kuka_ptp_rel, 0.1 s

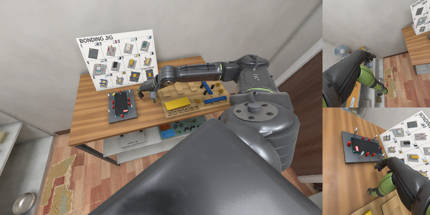R joints 55 66 -74 118 51 -49 33, 447 -224 66, 1 0 -100, 89 46 1, 67, tips 15 6 124, 23 88 125, 6 88 125, -10 40 66, -21 39 59. L joints 125 70 -74 101 92 -105 31, 402 370 478, 0 0 -100, -100 0 0, 96, tips 15 12 123, 21 -106 124, 4 -106 125, -13 -107 122, -28 -104 102. Torso joints 425. Base. Head -37 56. Camera 79 -42 582, 45 -33 -83, -60 -80 0

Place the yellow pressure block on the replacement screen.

R: PTP_REL {A1 -2.42, A2 3.58, A3 0.89, A4 2.97, A5 -4.06, A6 -1.53, A7 8.06}
R: GRIP(66.2)
